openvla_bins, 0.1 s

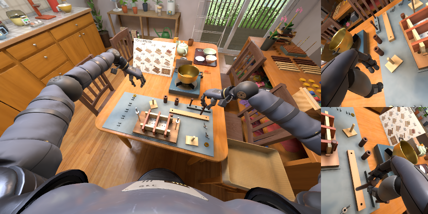R 261 -11 618, 1 59 81, -57 -66 48, 9, tips 15 33 124, 24 57 125, 6 57 125, -10 41 56, -22 42 51. L -153 -150 732, 0 60 80, -100 0 -1, 30, tips 15 -24 124, 24 -69 126, 7 -69 125, -10 -40 66, -22 -39 59. Base. Camera 702, 0 -59 -81

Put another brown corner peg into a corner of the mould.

115 134 116 128 125 126 0 128 128 128 128 128 128 128 128 128 128 128 128 128 128 128 128 128 128 128 128 128 80 128 128 128 128 128 128 128 128 128 128 128 128 128 128 128 128 128 128
